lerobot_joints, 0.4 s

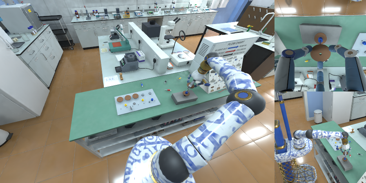R joints 70 57 68 69 -49 76 -81, 545 -340 181, 16 2 -99, 33 94 7, 51, tips 0 -33 146, 30 17 146, -29 17 146. Torso joints 508. Base. Camera 19 143 731, 67 -7 -74, -10 -99 0
{"j1.pos": 69.9, "j2.pos": 57.4, "j3.pos": 68.0, "j4.pos": 68.5, "j5.pos": -48.8, "j6.pos": 75.8, "j7.pos": -80.6, "grip.pos": 36, "thumb_x.pos": 0.0, "thumb_y.pos": -33.1, "thumb_z.pos": 145.9, "index_x.pos": 29.9, "index_y.pos": 17.5, "index_z.pos": 146.1, "middle_x.pos": -28.9, "middle_y.pos": 16.7, "middle_z.pos": 146.0, "t1.pos": 508.0, "forward.pos": 0.0, "left.pos": 0.0, "turn_left.pos": 0.0}

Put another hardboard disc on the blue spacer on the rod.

{"j1.pos": 69.8, "j2.pos": 57.9, "j3.pos": 67.4, "j4.pos": 68.8, "j5.pos": -49.1, "j6.pos": 74.9, "j7.pos": -80.6, "grip.pos": 25, "thumb_x.pos": 0.0, "thumb_y.pos": -24.1, "thumb_z.pos": 143.9, "index_x.pos": 17.1, "index_y.pos": 10.2, "index_z.pos": 142.1, "middle_x.pos": -16.9, "middle_y.pos": 10.4, "middle_z.pos": 142.0, "t1.pos": 508.1, "forward.pos": 0.0, "left.pos": 0.2, "turn_left.pos": 0.0}
